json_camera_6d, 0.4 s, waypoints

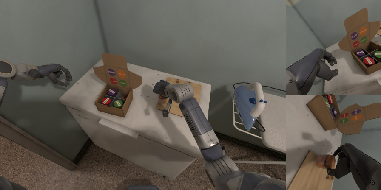R 113 -7 740, 32 17 93, -84 -41 36, 28, tips 15 17 124, 15 76 125, 6 45 63, -10 42 56, -22 41 51. L -374 -67 649, 25 52 82, -28 85 -45, 17, tips 15 -31 124, 24 -63 126, 6 -63 125, -10 -40 66, -22 -39 59. Base. Head 0 49. Camera 658, 0 -65 -76
{"right": {"position": [0.113, -0.007, 0.740], "rotation": [-0.444, 0.896, -0.010, -0.838, -0.412, 0.357], "gripper": 0.028, "thumb": [0.015, 0.017, 0.124], "index": [0.015, 0.076, 0.125], "middle": [0.006, 0.045, 0.063], "ring": [-0.010, 0.042, 0.056], "little": [-0.022, 0.041, 0.051]}, "left": {"position": [-0.374, -0.067, 0.649], "rotation": [0.927, 0.111, -0.357, -0.275, 0.850, -0.449], "gripper": 0.017, "thumb": [0.015, -0.031, 0.124], "index": [0.024, -0.063, 0.126], "middle": [0.006, -0.063, 0.125], "ring": [-0.010, -0.040, 0.066], "little": [-0.022, -0.039, 0.059]}, "base": [0.000, 0.000, 0.000], "head": [0.001, 0.863]}

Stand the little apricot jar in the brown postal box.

{"right": {"position": [0.038, -0.020, 0.683], "rotation": [-0.545, 0.837, 0.043, -0.744, -0.507, 0.436], "gripper": 0.013, "thumb": [0.016, 0.033, 0.121], "index": [0.017, 0.060, 0.123], "middle": [0.006, 0.045, 0.063], "ring": [-0.010, 0.043, 0.056], "little": [-0.021, 0.041, 0.051]}, "left": {"position": [-0.375, -0.067, 0.649], "rotation": [0.928, 0.112, -0.356, -0.275, 0.850, -0.449], "gripper": 0.018, "thumb": [0.015, -0.030, 0.124], "index": [0.023, -0.063, 0.126], "middle": [0.007, -0.063, 0.126], "ring": [-0.010, -0.040, 0.065], "little": [-0.021, -0.039, 0.059]}, "base": [0.000, 0.000, 0.000], "head": [0.002, 0.861]}
